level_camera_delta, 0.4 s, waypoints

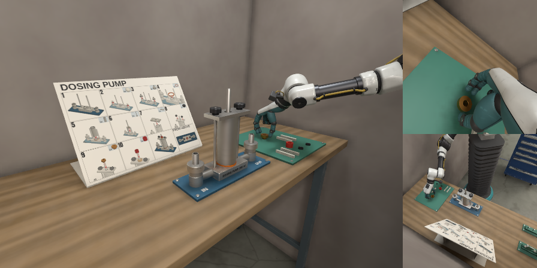R 265 275 815, 0 100 0, -57 0 82, 44, tips 15 17 124, 24 76 125, 6 77 126, -10 40 66, -21 39 60. Base. Camera 1133, 0 33 95, 100 1 0

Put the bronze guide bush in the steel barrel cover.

R500509500500500500500t500500500i500500500r500500499l500500500 B500500500
